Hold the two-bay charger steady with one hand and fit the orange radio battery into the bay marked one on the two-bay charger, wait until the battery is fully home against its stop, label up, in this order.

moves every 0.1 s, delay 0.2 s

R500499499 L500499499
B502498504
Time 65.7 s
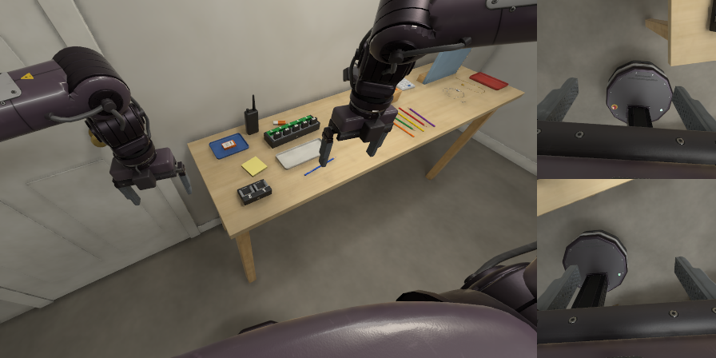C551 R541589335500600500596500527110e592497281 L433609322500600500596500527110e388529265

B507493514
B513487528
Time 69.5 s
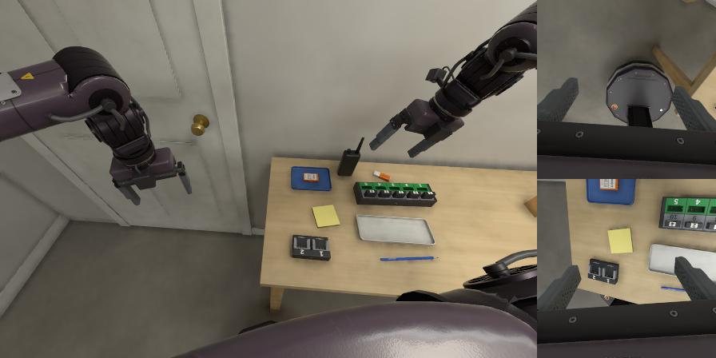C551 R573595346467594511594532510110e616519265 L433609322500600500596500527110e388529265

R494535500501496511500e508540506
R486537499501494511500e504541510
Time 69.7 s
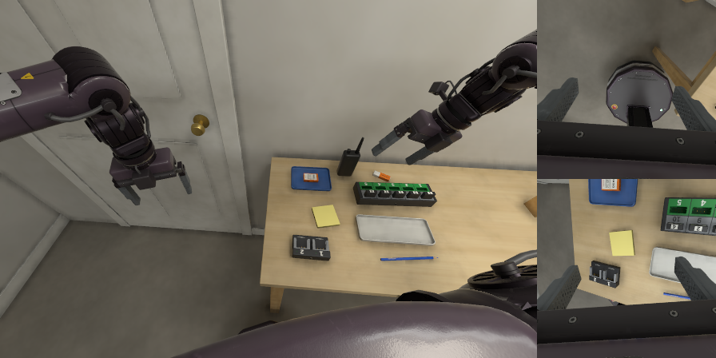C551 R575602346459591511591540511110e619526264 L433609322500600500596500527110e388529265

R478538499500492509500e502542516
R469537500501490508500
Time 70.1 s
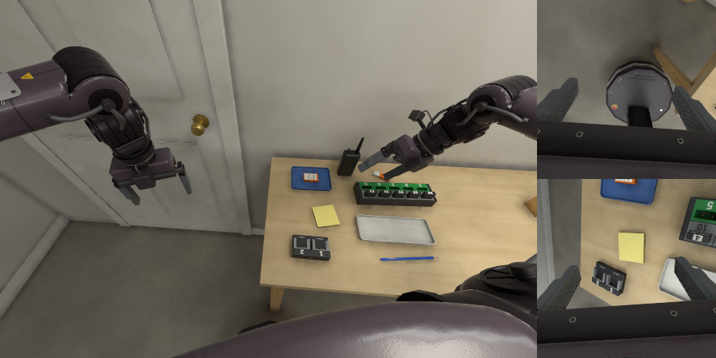C551 R568618347444583507582554520110e621543268 L432609322500600500596500527110e388529265

R454528501503484505500e483527532
R453526500504483503500e480522534
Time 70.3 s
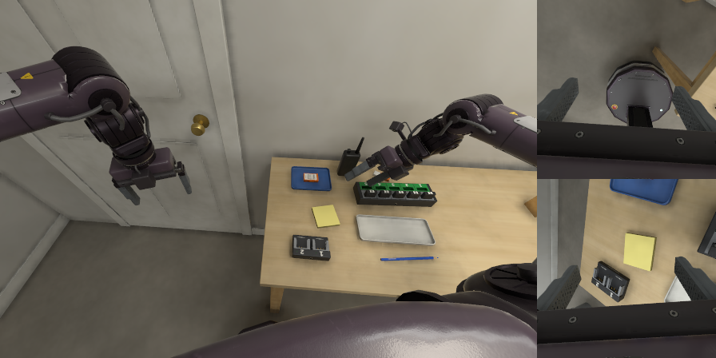C551 R559627347439579501576558530110e620551272 L432609322500600500596500527110e388529265

R455524498504481501500e476516535
R458519500506480499500e474510536
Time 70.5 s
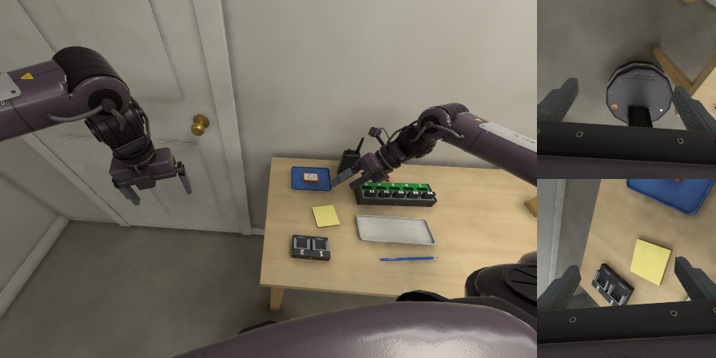C551 R549634347436577495569560541110e616557279 L433609322500600500596500527110e388529264

R462516501507480497500e472504535
R467513502507480495500e470498533
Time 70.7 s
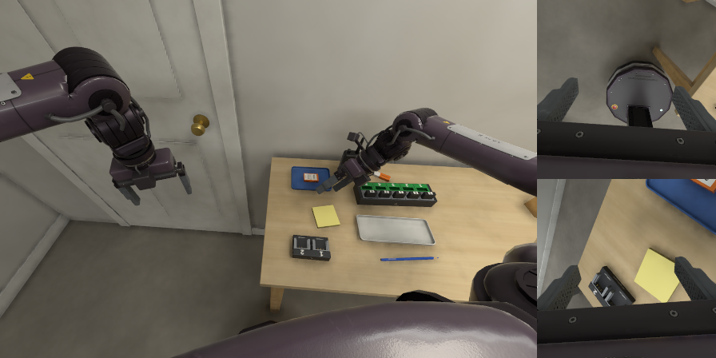C551 R539639347437577488562558553110e611561286 L433609322500600500596500527110e388529264

R473509504508480494500e469493532
R479506507509480493500e468489531
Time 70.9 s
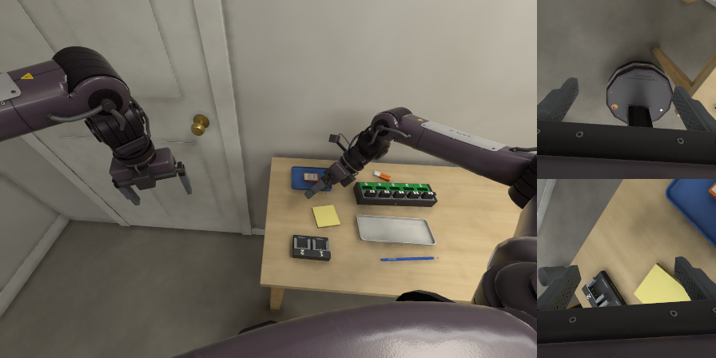C551 R531642348442579483554554565110e605562294 L433609322500600500596500527110e388529264

R486504510510481492500e469485528
R491501513510483490500e470483522
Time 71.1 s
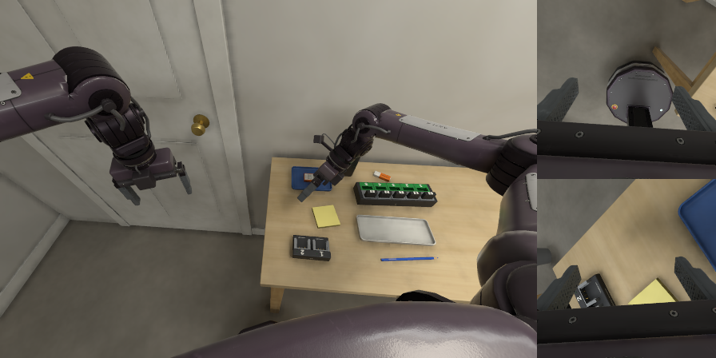C551 R526644349449583479545547576110e599560301 L433609322500600500596500527110e388529264

R496497515510484489500e470481521
R501494517509485489500e470479518
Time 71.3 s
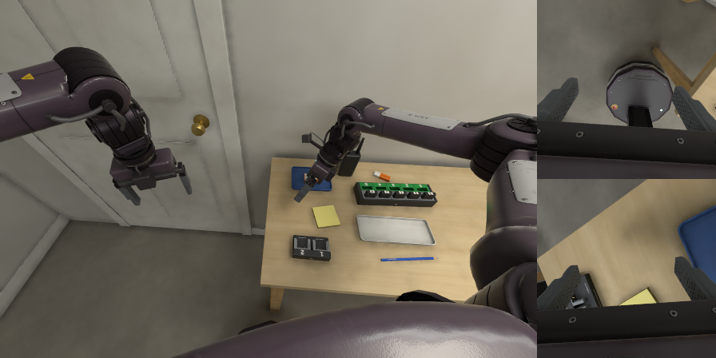C551 R523645352457588479536538585110e593557306 L433610322500600500596500527110e389529264

R504492519509487489500e472478516
R507490521510489488500e475480512
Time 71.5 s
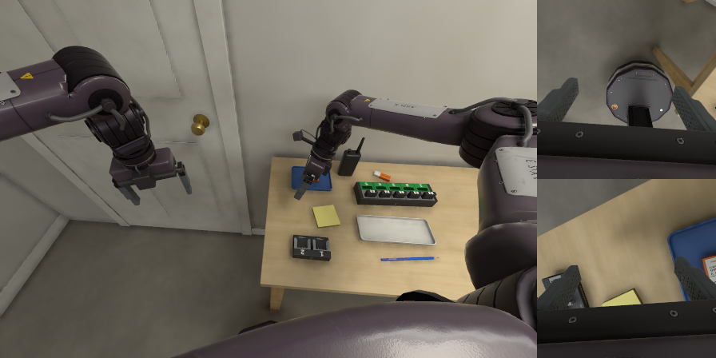C551 R523644356467593481527529592110e587552311 L433609322500600500596500527110e389529264

R509487521509491489500e475480509
R509486519508492490500e478482507
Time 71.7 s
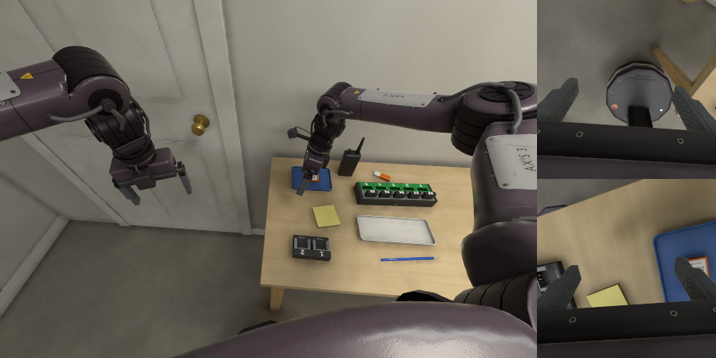C551 R524643361477596485520520596110e581547313 L433609322500600500596500527110e389529264

R508486518507493491500e478485506
R508487516506494492500e482486504
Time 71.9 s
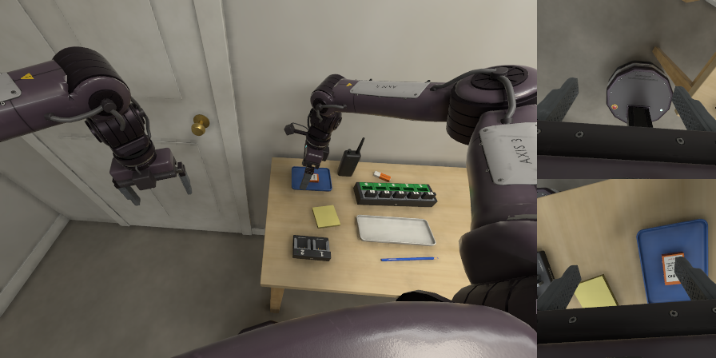C551 R526640366486598490515512598110e577543315 L433609322500600500596500527110e389529264

R507488513505496493500
R506490510504497495500
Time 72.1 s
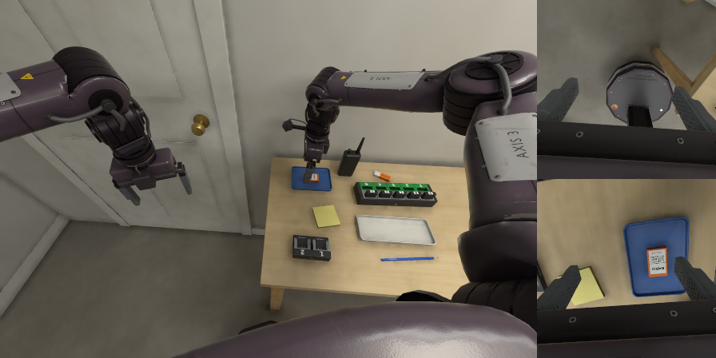C551 R528637370493600494510506599110e573539316 L433609322500600500596500527110e389529264

R504493506503498497500
R502496502502499498500
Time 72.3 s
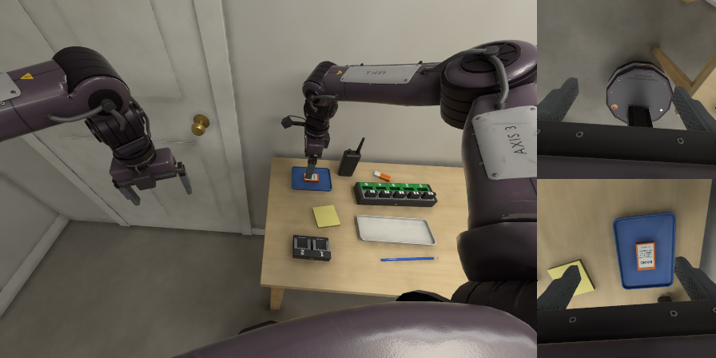C551 R529635373498600498507502600110e571536316 L433609322500600500596500527110e389529264

R501498499
hold
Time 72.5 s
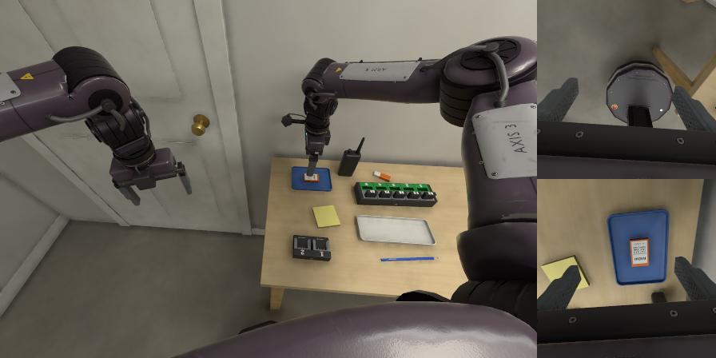C551 R530634374500600500506500600110e570535317 L433609322500600500596500527110e389529264

hold
hold
hold
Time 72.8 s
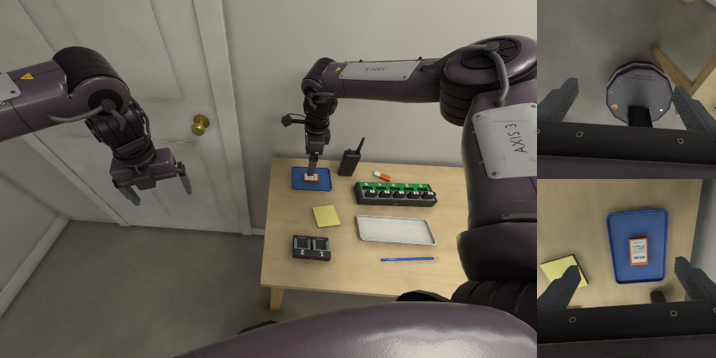C551 R530633374500600500506500600110e570535317 L433609322500600500596500527110e389529264

R500499497
hold
R500498497
hold
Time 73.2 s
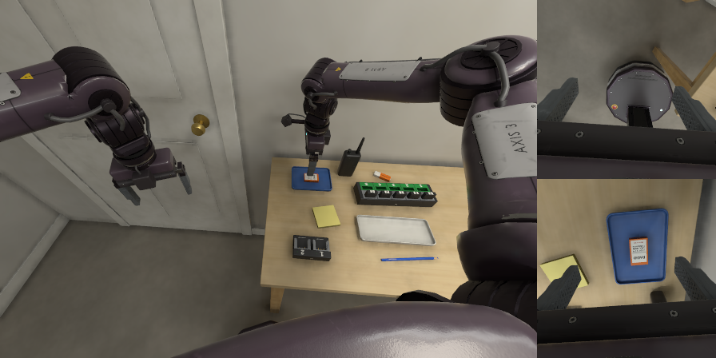C551 R530634374500600500506500600110e570535316 L433609322500600500596500527110e389529264

hold
R500502500500500500497 L512504498500507498500e506495504
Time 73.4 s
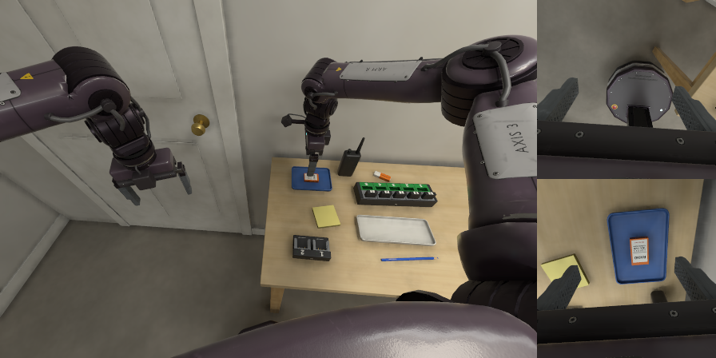C551 R530633374500600500506500600110e570535316 L433609322500600500596500527110e389529264

R501504500500500500493 L524510496500515496497e511489507
R502505500 L533514495501520495500e514488509
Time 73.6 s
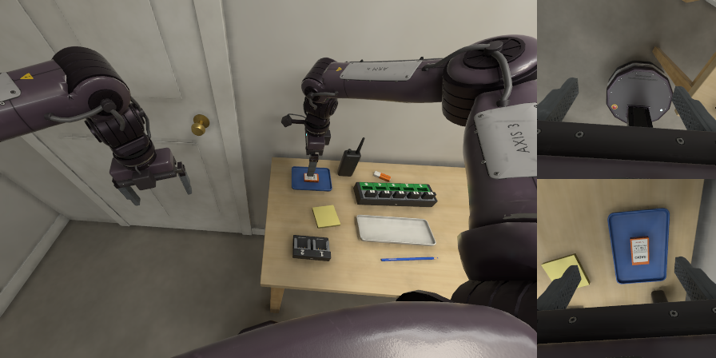C551 R530633374500600500506500600110e570535316 L433609322500600500596500527110e389529264

R502506500500500500487 L538515495501524494495e514495511
R502508500 L539515494502526493500e513504513
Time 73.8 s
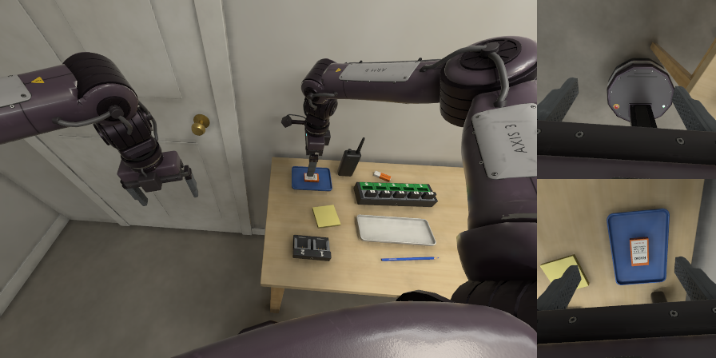C551 R531634374500600500506500600110e570535317 L438612321503600499599497516110e391527265

R503508502500500500487e496512503 L540515494502527492500e512508513
R503509502 L540514494503527492500
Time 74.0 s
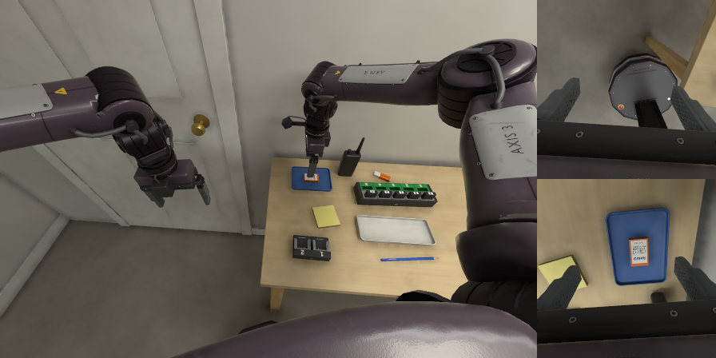C551 R531636374500600500506500600103e569536317 L446615320507600499600493498105e394525268

R504511502500500500492 L540514494504526493496
R504511503 L540513494505526493500
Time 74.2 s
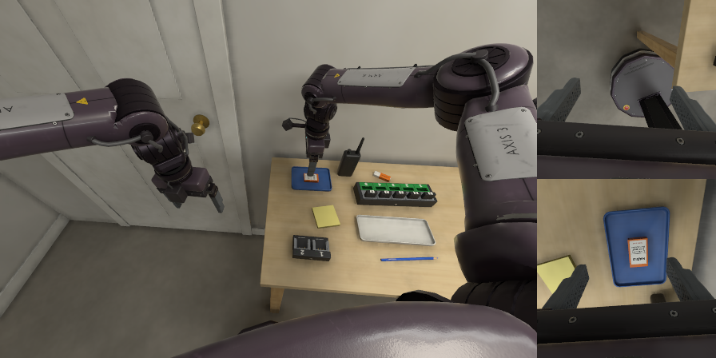C551 R531638375500600500506500600090e569538317 L456619319513599499596487477105e396527270

R505511503501500500491 L540513494505525492500
R504512502 L540513494506525492500e517509513
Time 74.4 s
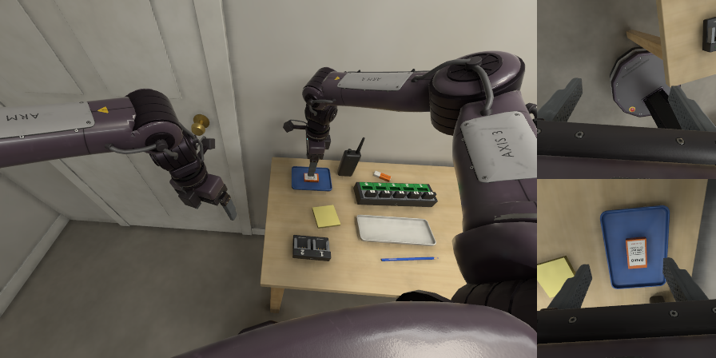C551 R532641376500600500506500600082e569540317 L465622318518598498589483457101e399529273

R504512503500500500497e494516503 L539514494507525492496e519508513
R504512502 L539514493507525492500e518510512
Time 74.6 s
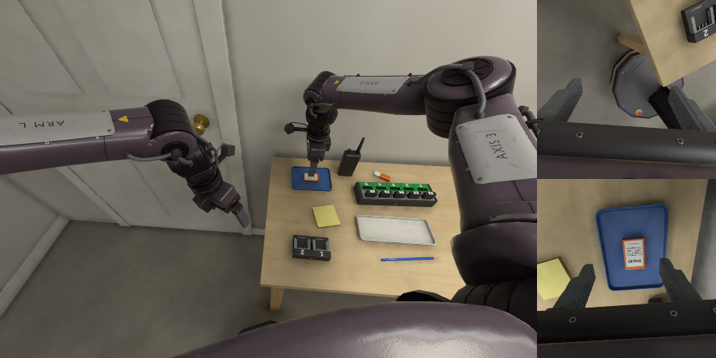C551 R533643377500600500506500600073e568542318 L474625317523597498577480440101e402531276

R504512501 L539514493508525492500e520512512
R501510501 L538515493509525493500e521513512
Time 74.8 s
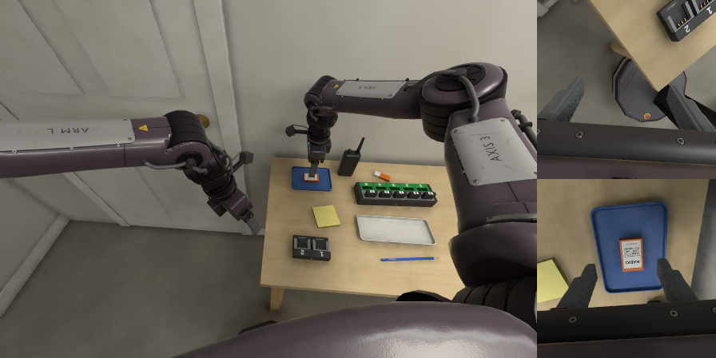C551 R534646378500600500506500600070e568545318 L483629316528596498563480425097e406532279

R500509500 L537515494509524492500e522513511
R500508499 L537517493509524492500
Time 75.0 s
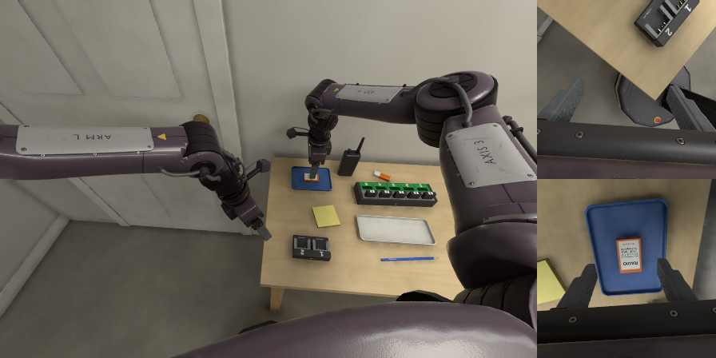C551 R535649379500600500506500600070e567547318 L492632315533594497545481413097e410535281

R500507498 L536518493510523492500
R500506498 L536520493510521493500
